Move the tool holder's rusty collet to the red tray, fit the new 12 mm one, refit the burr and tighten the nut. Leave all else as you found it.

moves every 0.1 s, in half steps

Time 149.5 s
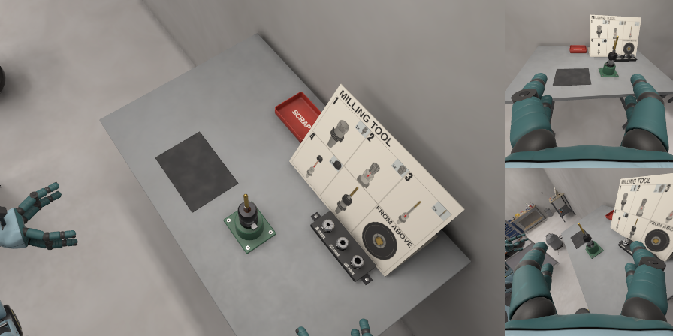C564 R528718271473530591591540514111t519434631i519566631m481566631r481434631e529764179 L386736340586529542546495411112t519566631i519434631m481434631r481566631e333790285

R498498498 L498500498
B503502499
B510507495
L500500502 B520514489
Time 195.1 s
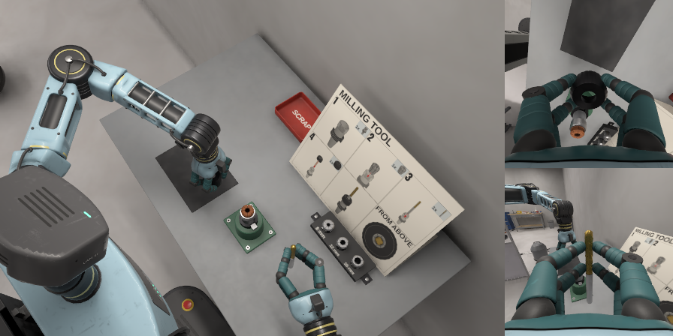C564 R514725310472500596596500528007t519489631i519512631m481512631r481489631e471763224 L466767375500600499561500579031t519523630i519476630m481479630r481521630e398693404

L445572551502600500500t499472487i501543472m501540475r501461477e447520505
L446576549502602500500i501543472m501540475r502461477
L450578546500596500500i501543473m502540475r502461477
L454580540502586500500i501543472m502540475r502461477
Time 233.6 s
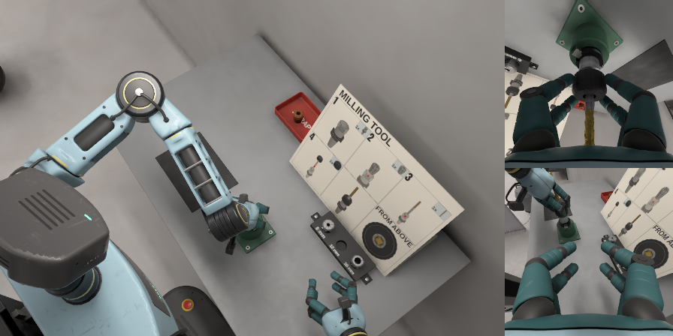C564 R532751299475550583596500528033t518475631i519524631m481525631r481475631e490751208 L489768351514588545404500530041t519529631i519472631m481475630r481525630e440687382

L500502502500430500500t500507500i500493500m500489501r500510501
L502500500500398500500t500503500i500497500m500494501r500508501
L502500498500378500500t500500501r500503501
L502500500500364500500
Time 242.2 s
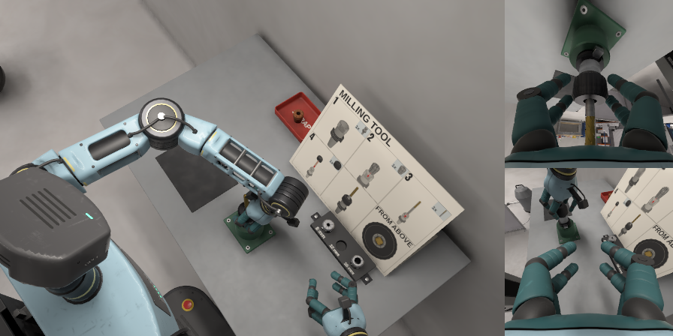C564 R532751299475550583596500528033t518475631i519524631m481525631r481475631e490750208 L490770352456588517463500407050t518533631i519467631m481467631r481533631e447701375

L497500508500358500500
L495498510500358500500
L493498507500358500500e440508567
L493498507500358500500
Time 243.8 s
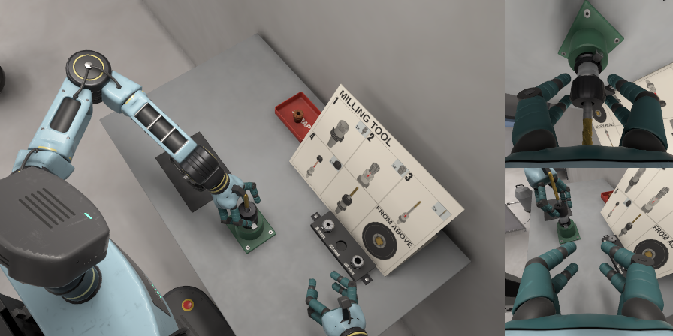C564 R532751299475550583596500528033t518475631i519524631m481525631r481475631e490751208 L488770352544589489526500597050t518533631i519467631m481467631r481533631e407696403

L503494494500410496500
L502496498500448496500
L500498500500478498500
hold
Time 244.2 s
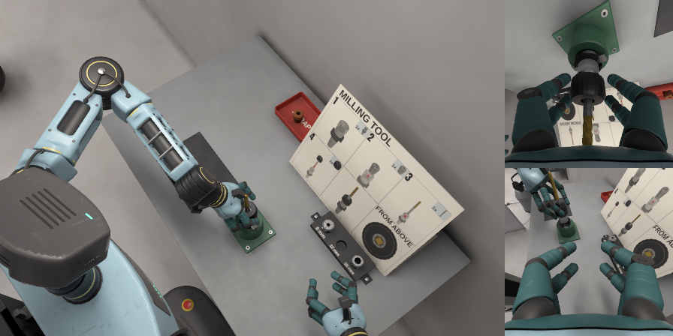C564 R532751299475550583596500528033t518475631i519524631m481525631r481475631e490751208 L489770352546588506487500599050t518533631i519467631m481467631r481533631e412699401

hold
hold
L498498500500502500500t500492500i500508500m500508500r500492500
Lt500488500i500512500m500512500r500488500
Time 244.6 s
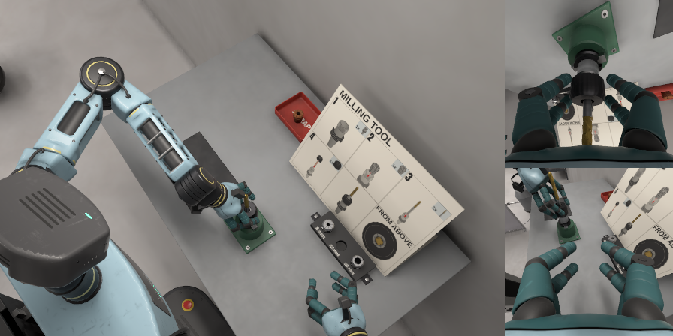C564 R532751299475550583596500528033t518475631i519524631m481525631r481475631e490751208 L489770352546588506486500599043t518530631i519470631m481470631r481530631e412699401

L498498500500504500500t500497500i500502500m500502500r500498500e500494502
L498500502500512500500t500494498i500513496m500512496r500489497e496490500
L498500504500542500500t500482493i500532487m500529488r500473489
L497500506500574500500t500471487i500546474m500544475r500457476
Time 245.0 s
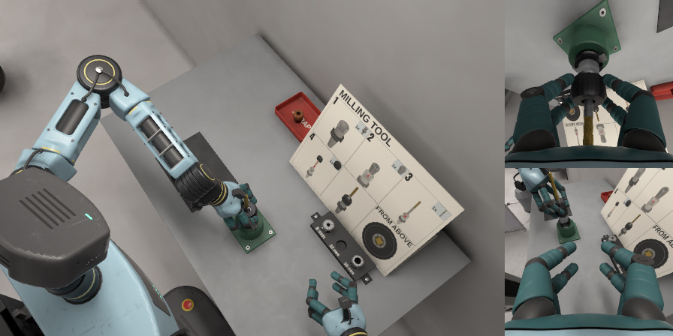C564 R532751299475550583596500528033t518475631i519524631m481525631r481475631e490750208 L489770352546589500500500600036t518525630i519473631m481476630r481523630e411698401

L495500508500600500500t500471486i500546473m500542475r500459475e459474510
L497498508500612498500t500472487m500541476r500461476
L499498508498618498500r500462477
L501498508498620496500i500545474
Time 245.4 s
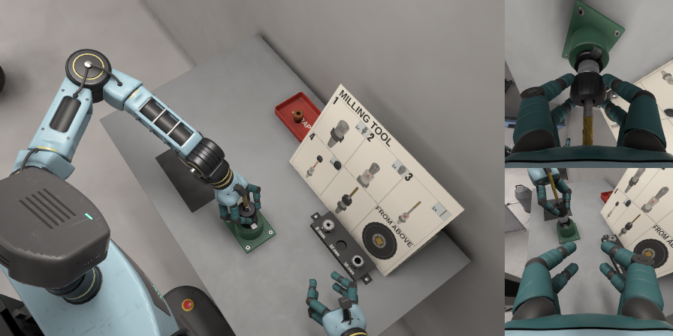C564 R532751299475550583596500528033t518475631i519524631m481525631r481475631e490750208 L489770352536589473559501581035t519524629i519473630m481477630r481521629e406695403

L501498508498620496500i500546473
L501498506498620496500
L503498506498622498500
L504498504496622498500
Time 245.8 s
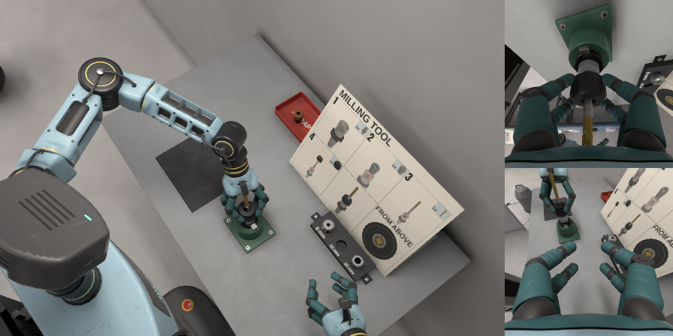C564 R532751299476550583596500528033t518475631i519524631m481525631r481475631e490750208 L489770352510589456597501524035t519524629i519474630m481477630r481521629e412700401

L504498504496622498500
L504498502496620498500
L504498502498620498500
L504498500498620500500
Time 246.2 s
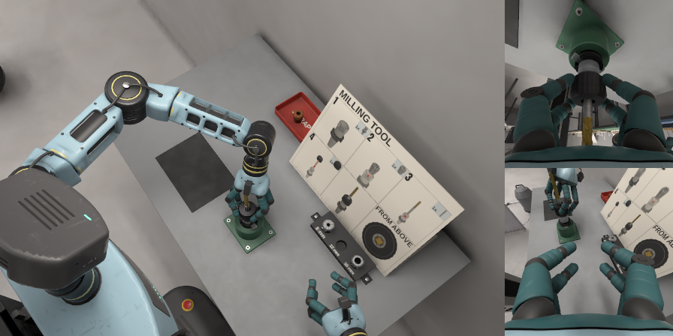C564 R532751299476550583596500528033t518475631i519524631m481525631r481475631e490750208 L489770352480589458590500457035t519524629i519474630m481477630r481521629e426704394

L504498500498620500500
L504498500498622500500
L502498498500622500500
L502498498500622500500e564488433
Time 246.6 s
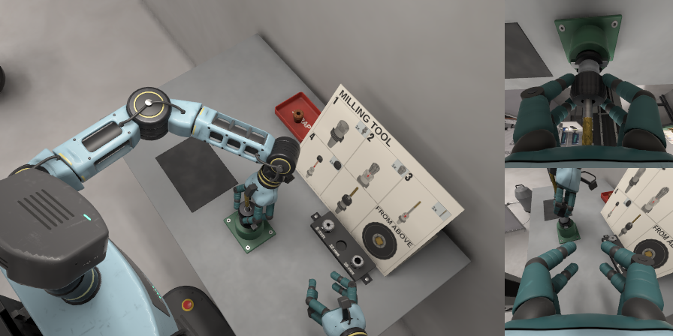C564 R532751299475550583596500528033t518475631i519524631m481525631r481475631e490750208 L489770352458589481541500409035t519525629i519474630m481478630r481521630e439704384

L502498496500620502500
L500498496500620502500
L500498496500622502500
L498498496502622502500
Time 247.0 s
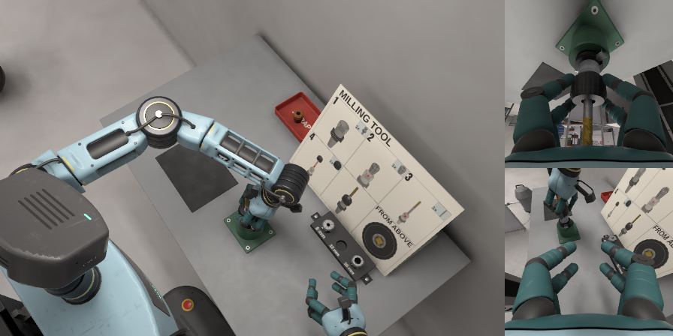C564 R532751299475550583596500528033t518475631i519524631m481525631r481475631e490750208 L489770352455589508482500402035t519525629i519474630m481478630r481521630e446701376

L498498496502622502500
L496498496502622502500t499472488i501545473m501539477r501462477
L496498498502622502500
L494498497502620502500
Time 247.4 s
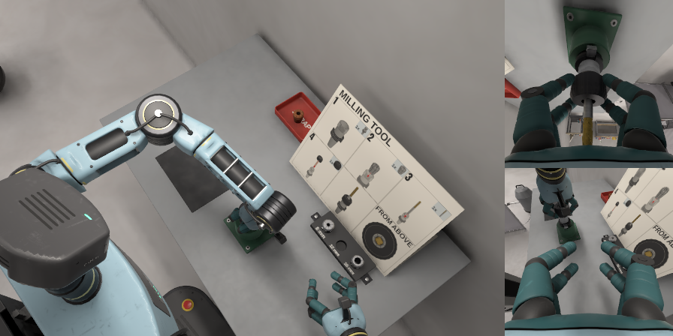C564 R532751299475550583596500528033t518475631i519524631m481525631r481475631e490750208 L489770351474589538418500443035t519525629i519474630m481478630r481521630e447697375

L494498499502620500500
L492498499502620500500
L492498499502618500500
L492498501502610500500
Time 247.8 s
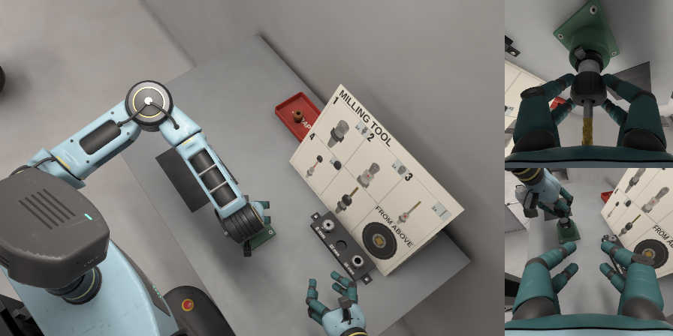C564 R532751299475550583596500528033t518475631i519524631m481525631r481475631e490750208 L489770352504589546400501508035t519525629i519474630m481478630r481521629e443691379

L494498499502578500500
hold
Lt499474490i501542477m501536480r501464480
Lt499480494i501535484m501528487r501472487
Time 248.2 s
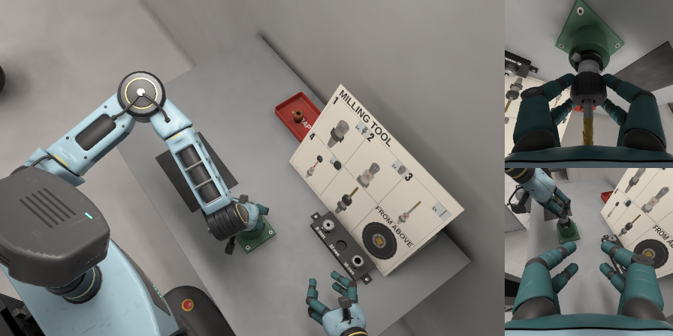C564 R532751299475550583596500528033t518475631i519524631m481525631r481475631e490750208 L489770352515589543406500533035t519525629i519474630m481478630r481521630e439688383

L496498500502502500500t499481494i501534485m501527488r501474488
Li501534485m501527488r501473488
Li501534485m501527488r501473488
Lt499479493i501536483m501529486r501471486
Lt500489498i501520494m501516495r501484495
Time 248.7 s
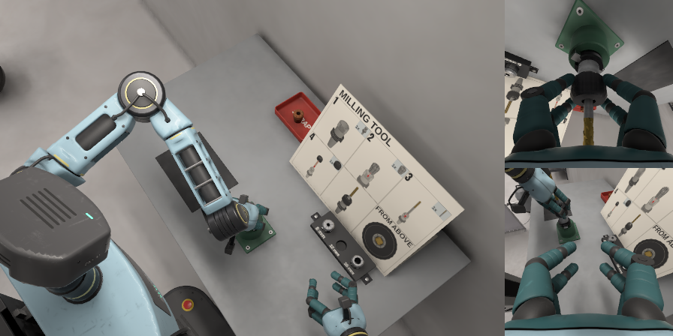C564 R532751299475550583596500528033t518475631i519524631m481525631r481475631e490750208 L489770351515589543406500533035t519525629i519474630m481478630r481522630e439688383

L498498500502498498500t501500500i500499500m500499500r500500499
L498498500502478498500t500502500i500498500m500498500r500502500
L500498500502446500500t500504500i500496500m500496500r500504500
L502498498500412500500t499506500i500495500m500493500r500508500
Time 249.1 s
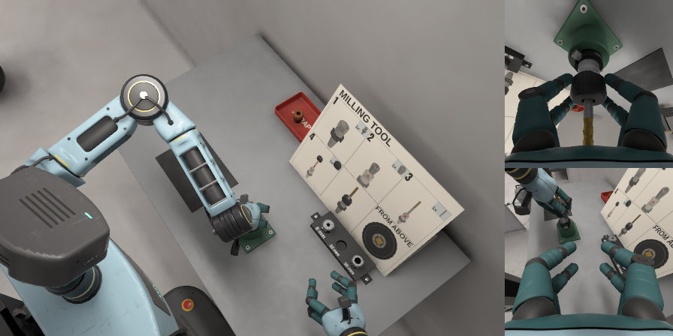C564 R532751299475550583596500528033t518475631i519524631m481525631r481475631e490750208 L489770352507589546401500516043t519529630i519470631m481474630r481525630e441689381

L504498498500384500500t499506501i500495500m500492500r500509500
L504500500500368500500i500497500m500494500
L504500502502360500500t500501501r500504501
L502500504502358500500m500499501r500501501
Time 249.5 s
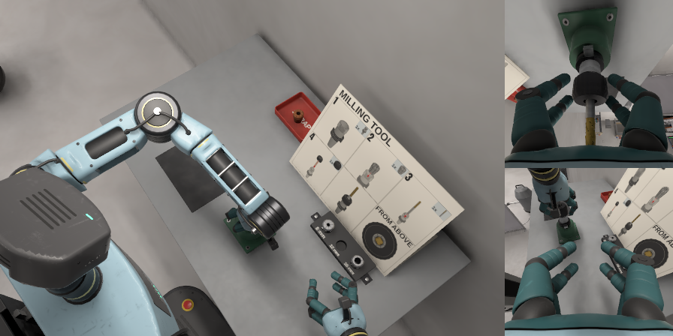C564 R532751299475550583596500528033t518475631i519524631m481525631r481475631e490750208 L490770352473588539417500444051t519534631i519467630m481467630r481533631e446696375

L502500504502358500500
L499498506500358500500
L499498508500358500500
L497500508500358498500i500500501e475518534
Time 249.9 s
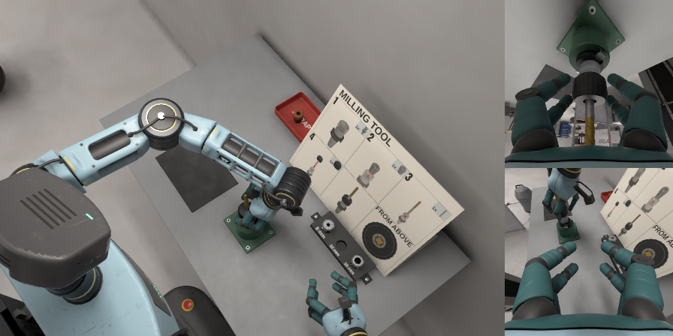C564 R532751299475550583596500528033t518475631i519524631m481525631r481475631e490750208 L490770352453588507485500401050t519533631i519467630m481467631r481533631e447702375

L495500508500358500500
L495500508500358500500
L493498507500358500500
L493498507500358500500
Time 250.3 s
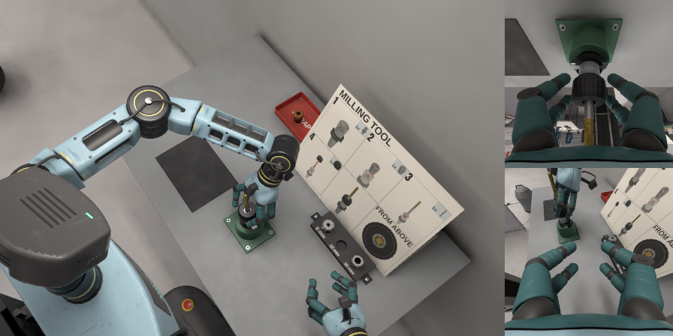C564 R532751299475550583596500528033t518475631i519524631m481525631r481475631e490750208 L490770352464589471563500422050t519533631i519467631m481467631r481533631e439704384

L491498507500358500500
L490498505498356500500e395494573
L490498501498356500500e392482565
L488498499498356500500e391476555
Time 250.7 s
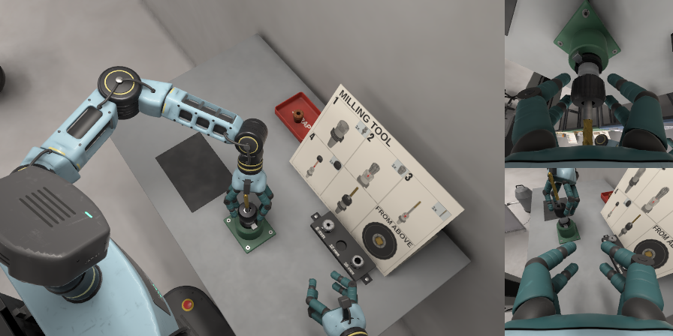C564 R532751299475550583596500528033t518475631i519524631m481525631r481475631e490750208 L490770353497589454600500494050t519533631i519467631m481467631r481533631e422703397

L488496497498358500500
L488496497498358498500
L490496495498360498500
L491496491496362498500e465472509
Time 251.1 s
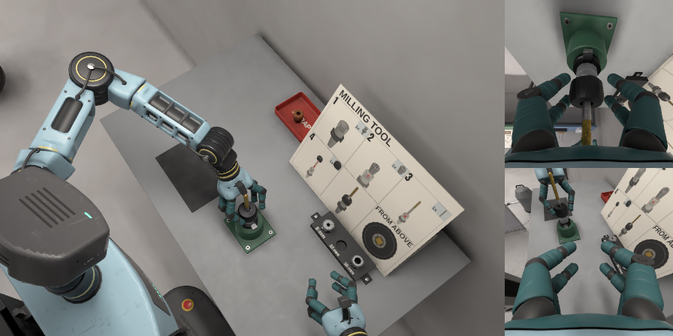C564 R532751299475550583596500528033t518475631i519524631m481525631r481475631e490751208 L489771353528589465579499562050t519533631i519467631m481467631r481533631e408697403

L491498487496362498500e490498503
L495496488496364498500
L499496492498374496500
L503494494498398496500
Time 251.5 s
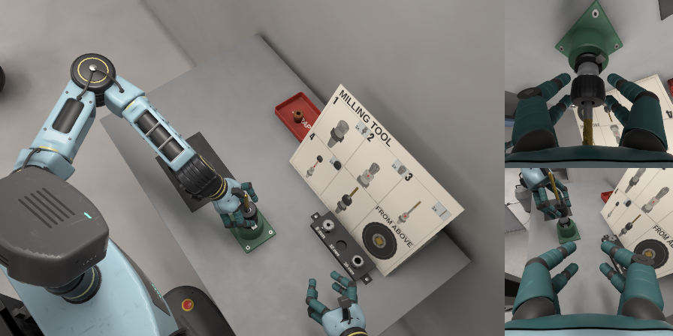C564 R532751299475550583596500528033t518475631i519524631m481525631r481475631e490750208 L488770352546589497506500600050t519533631i519467631m481467631r481533631e408698403

L502496498500436496500
hold
hold
hold
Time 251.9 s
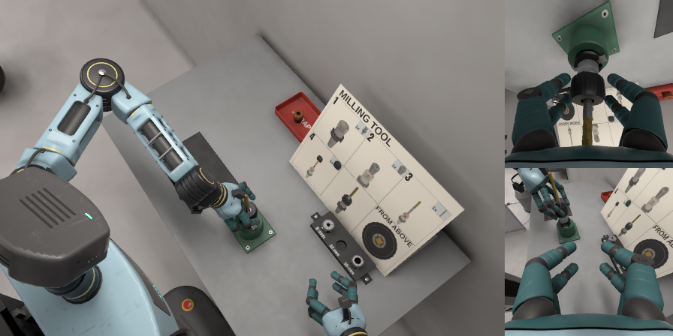C564 R532751299475550583596500528033t518475631i519524631m481525631r481475631e490750208 L489770352547588507486500599050t519533631i519467631m481467631r481533631e412701401

hold
Lt500495500i500505500m500505500r500495500
L498500500500502500500t500493500i500506500m500506500r500494500
L498500500500506500500t500491498i500515497m500515497r500486497
L498500500500510500500t500480494i500532489m500531489r500469489
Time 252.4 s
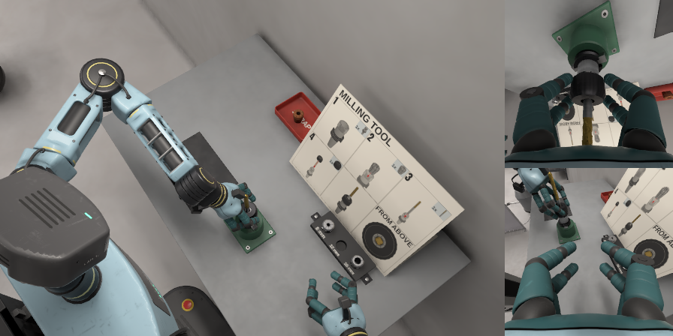C564 R532751299475550583596500528033t518475631i519524631m481525631r481475631e490750208 L489770352547588506487500599040t519527631i519471631m481473631r481527631e412701401

L498500502500532500500t500472488i500545476m500544476r500457477e483486507
L496498504500556500500t500470487i500546473m500543474r500458475
L495498506500584500500i500546473m500541475r500460476
L497498508500602500500
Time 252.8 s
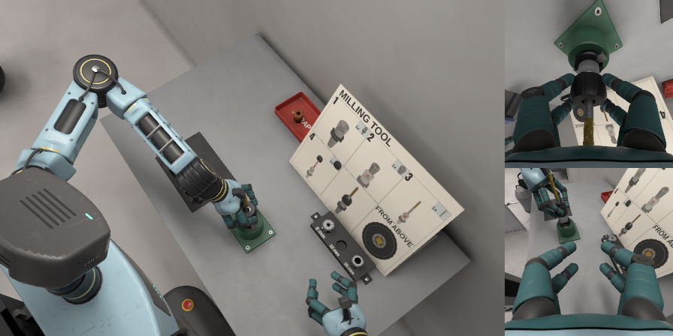C564 R532751299475550583596500528033t518475631i519524631m481525631r481475631e490751208 L489770352545589494514500599035t520525629i519474631m481478630r481521630e408698402

L499498508498614498500m500540476
L499498508498618496500
L501498508498620496500
L501498508498620496500
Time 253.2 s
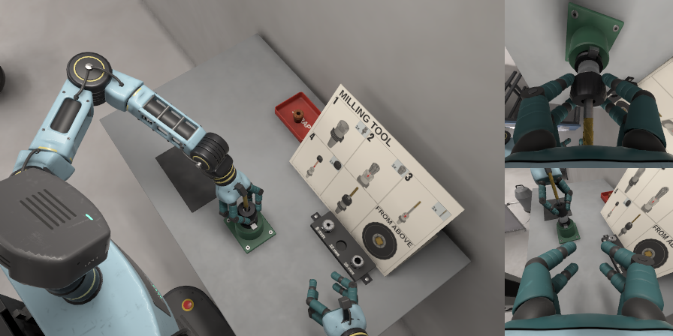C564 R532751299475550583596500528033t518475631i519524631m481525631r481475631e490751208 L489770352531589467572500569035t520524629i519474631m481478630r481521630e407698403

L503498506496620498500
L503498506496622498500
L504498504496622498500
L504498504496622498500e592514456
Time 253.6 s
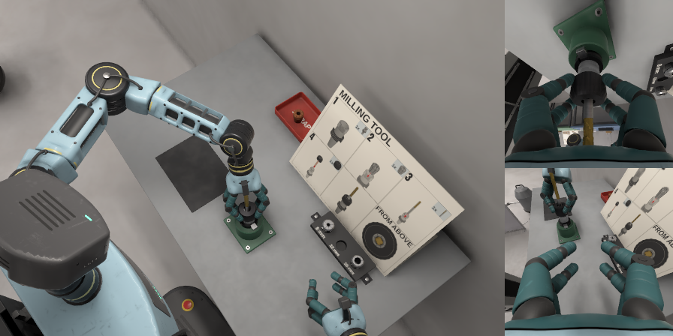C564 R532751299476550583596500528033t518475631i519524631m481525631r481475631e490751208 L489770352503589454600501507035t520524629i519474631m481478630r481521630e417703399

L504498502498620498500
L504498502498620500500
L504498500498620500500
L504498500498620500500
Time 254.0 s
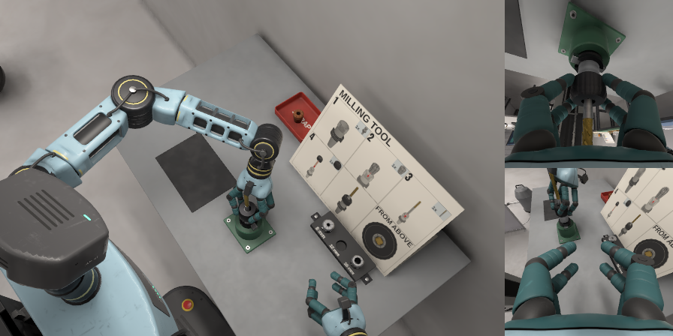C564 R532751299476550583596500528033t518475631i519524631m481525631r481475631e490750208 L489770352473589462581500442035t520525629i519474631m481478630r481521630e432704391

L504498498500620500500
L502498498500622502500
L502498496500622502500
L502498496500622502500
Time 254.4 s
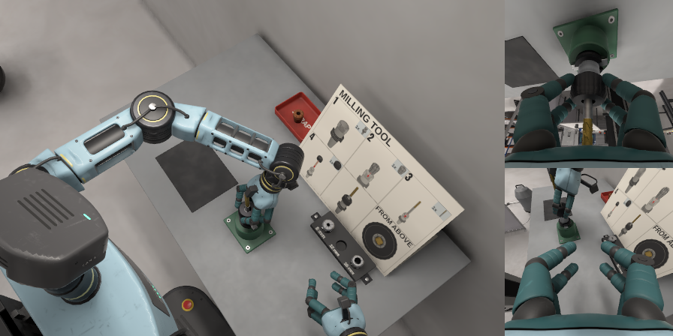C564 R532751299475550583596500528033t518475631i519524631m481525631r481475631e490750208 L489770352455589488525500403035t520525629i519474631m481478630r481521630e443704380

L500498496500620502500
L500498496502620502500
L498498496502622502500
L496498496502622502500
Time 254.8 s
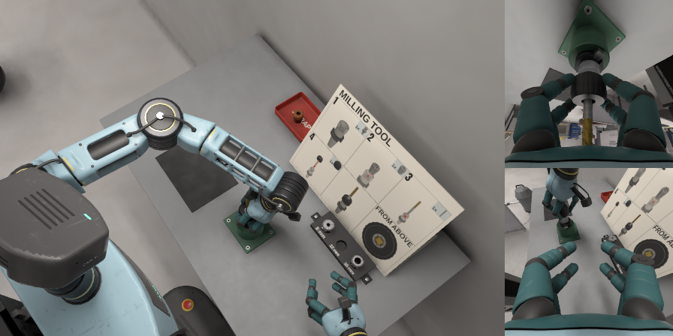C564 R532751299475550583596500528033t518475631i519524631m481525631r481475631e490750208 L489770352458589519458500409035t520525629i519474631m481478630r481521630e447701375

L496498498502622502500e502464496
L494498497502620502500
L494498497502608500500
L494498499502596500500
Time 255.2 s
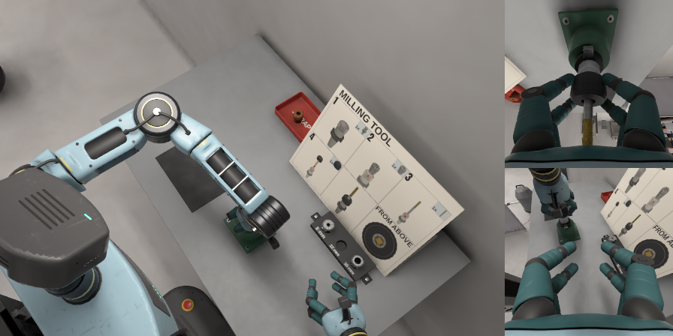C564 R532751299475550583596500528033t518475631i519524631m481525631r481475631e490750208 L489770351480589541410500456035t520525629i519474631m481478630r481521630e446695376

L496498500502586502500
L496498500502580502500t498472488i501546473m501539477r501461477
L494498499502572500500
L494498497502566500500i501546472m501538477r501462477
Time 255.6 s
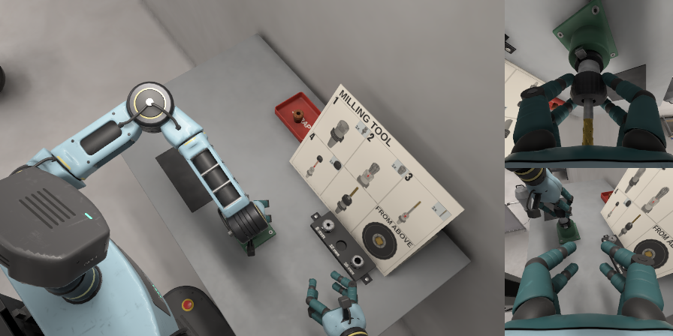C564 R532751299475550583596500528033t518475631i519524631m481525631r481475631e490750208 L489770352499589546400500498035t521524629i519473631m481479630r481521629e443691379

L494498499504558500500i501547472m501538477r501462477
L494498497504550500500i501548471m501538476r501462477
L496498498504542500500i501548471m501538477r501463478
L496498496504534500500t496473489i501547472m502537476r502465478
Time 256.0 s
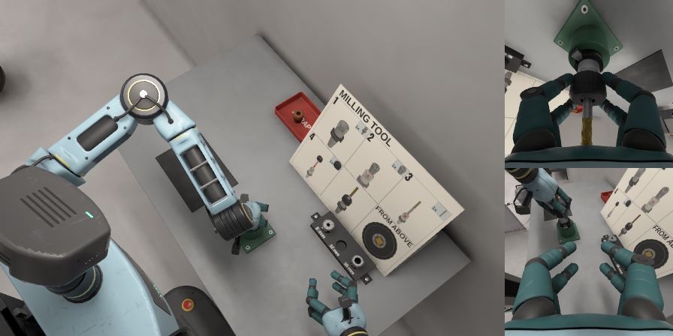C564 R532751300475550583596500528033t518475631i519524631m481525631r481475631e490750208 L489770352511589544403500523035t522523628i519472631m481480630r481518629e440689382

Li502547472m502537476r502465478
Li502548470m502538475r502465478
Lt496474489i502548470m502538475r502464478
Li502548470m502538475r502464478
Li502548470m502538475r502464478
Li502548470m502538475r502464478
Lt498486496i501528490m501522491r501480492
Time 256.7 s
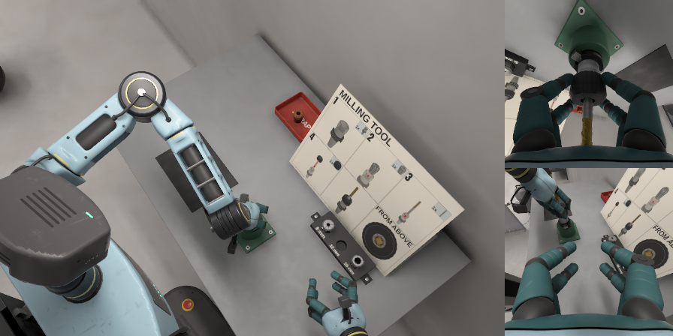C564 R532751299475550583596500528033t518475631i519524631m481525631r481475631e490750208 L489770352513589543404500529034t522523628i519472631m481480631r481519629e439688383

Lt500500501i500499500m500500499r500499500
L495488494t500502500i500498500m500498500r500502500
L493476489504510498500t500504500i500496500m500496500r500504500
L493454487t499512501i500491500m500486500r500513500
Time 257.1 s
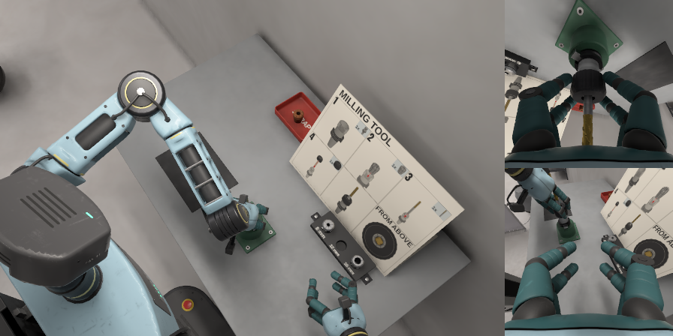C564 R532751299475550583596500528033t518475631i519524631m481525631r481475631e490750208 L489768351515589544405500532041t522527629i519469631m481474632r481524630e439687382

L491428483t499515502i500490500m500484499r500517500
L491408485t497510502i500494500
L495390492t497504501m500494499r500508500
L494382499m500499500r500502501
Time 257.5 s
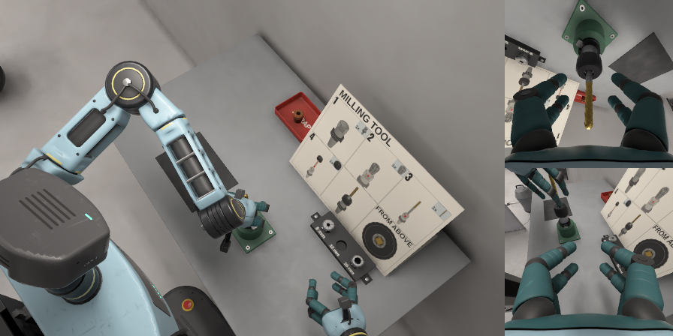C564 R532751299475550583596500528033t518475631i519524631m481525631r481475631e490750208 L488753349516588544406500534060t520538631i519462631m481461631r481538630e437680383

L494380505
L488390519496496502500
L481408538490494503500
L470434564484490505500
